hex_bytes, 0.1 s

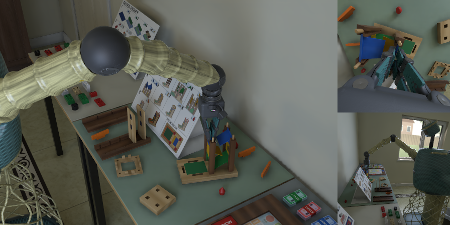R 131 955 1203, 1 100 0, -99 1 -17, 7. Base. Camera 1140, -1 58 81, 100 2 0

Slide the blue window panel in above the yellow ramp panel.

800800800800800800C91800800800
